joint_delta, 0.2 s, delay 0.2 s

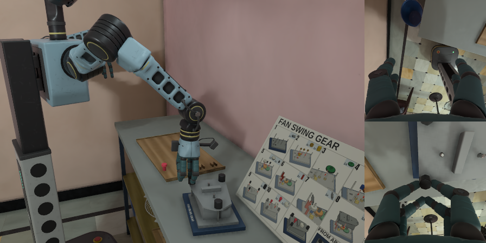R joints 18 115 -64 104 111 -50 102, 246 -562 93, -8 4 -100, -42 -91 0, 16, tips 17 -16 130, 19 17 131, -19 5 127, -19 -6 127. L joints 114 89 -95 129 -78 104 -48, 342 334 298, 0 0 -100, 0 -100 0, 112, tips 19 66 131, 19 -66 131, -19 -66 131, -19 66 131. Torso joints 742. Base. Camera -240 -1246 555, 54 78 -31, 82 -57 -1

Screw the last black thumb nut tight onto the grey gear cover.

R501500499499503500501517t501491500i500508500m500514503r500486503 B500500500
